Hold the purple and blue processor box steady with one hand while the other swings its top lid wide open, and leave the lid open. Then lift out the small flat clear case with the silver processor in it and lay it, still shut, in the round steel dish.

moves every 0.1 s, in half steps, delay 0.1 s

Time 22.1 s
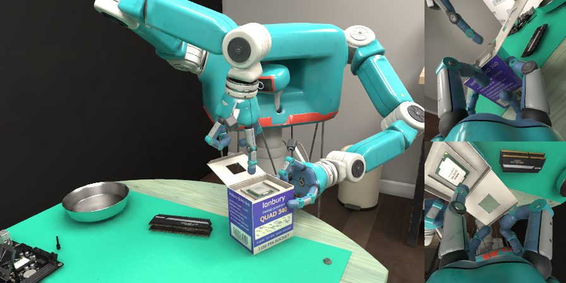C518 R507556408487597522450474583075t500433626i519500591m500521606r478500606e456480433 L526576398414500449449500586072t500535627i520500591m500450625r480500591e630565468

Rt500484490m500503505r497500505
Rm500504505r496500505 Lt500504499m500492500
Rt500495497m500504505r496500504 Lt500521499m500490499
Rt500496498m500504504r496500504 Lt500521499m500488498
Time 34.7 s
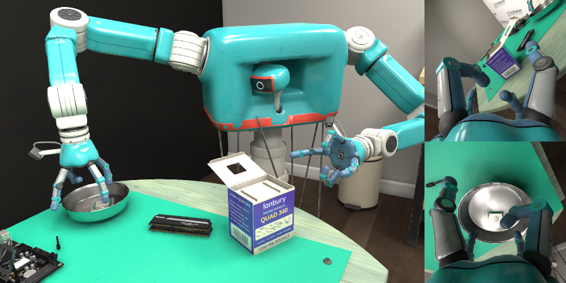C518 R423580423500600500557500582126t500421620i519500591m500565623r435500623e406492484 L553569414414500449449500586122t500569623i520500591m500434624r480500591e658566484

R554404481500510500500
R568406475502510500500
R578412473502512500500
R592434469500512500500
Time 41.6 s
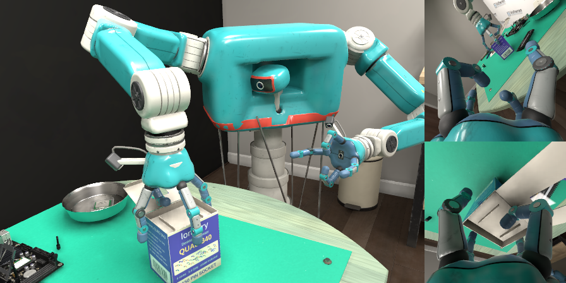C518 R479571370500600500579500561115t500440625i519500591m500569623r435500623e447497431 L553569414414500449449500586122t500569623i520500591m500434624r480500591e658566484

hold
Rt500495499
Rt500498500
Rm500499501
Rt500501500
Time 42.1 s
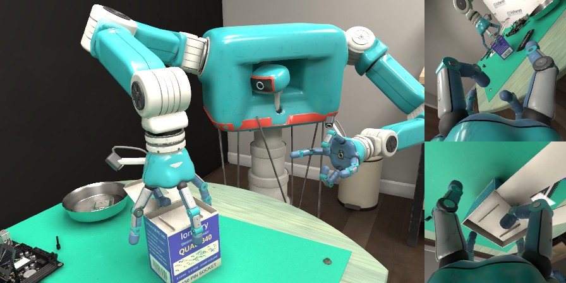C518 R480571370500600500579500561126t500427623i519500591m500568623r435500623e447497431 L553569414414500449449500586122t500569623i520500591m500434624r480500591e658566484

hold
Rt500501500
Rt500501500
R500488502m500498500
R500476500
R500454500m500498500
R498434500m500498500
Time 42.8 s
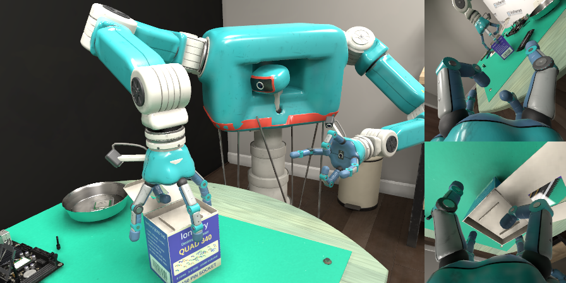C518 R480569370500600500579500561125t500429623i519500591m500568623r435500623e447496432 L553569414414500449449500586122t500569623i520500591m500434624r480500591e658566484

R498416500m500499500
R500410502m500501500
R500424502t500501500
R500446502
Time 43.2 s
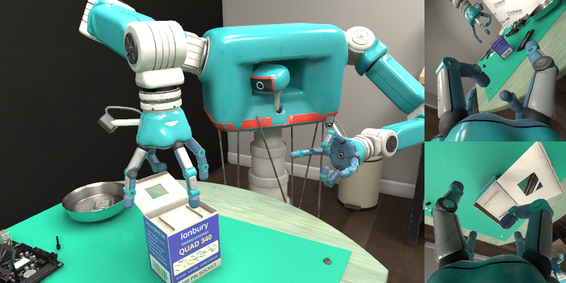C518 R480553370500600500579500561123t500429623i519500591m500566623r435500623e446489434 L553569414414500449449500586122t500569623i520500591m500434624r480500591e658566484

R500472502
hold
hold
hold
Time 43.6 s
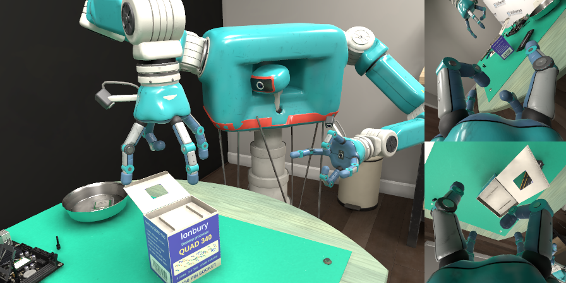C518 R480546370500600500579500561124t500430623i519500591m500568623r435500623e447486434 L553569414414500449449500586122t500569623i520500591m500434624r480500591e658566484

hold
hold
hold
hold
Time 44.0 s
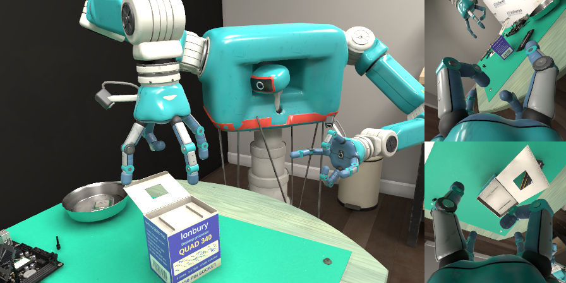C518 R480546370500600500579500561124t500430623i519500591m500568623r435500623e447486434 L553569414414500449449500586122t500569623i520500591m500434624r480500591e658566484

hold
hold
hold
hold
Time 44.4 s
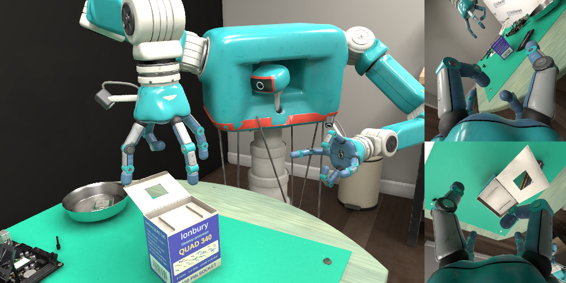C518 R480546370500600500579500561124t500430623i519500591m500568623r435500623e447486434 L553569414414500449449500586122t500569623i520500591m500434624r480500591e658566484

done
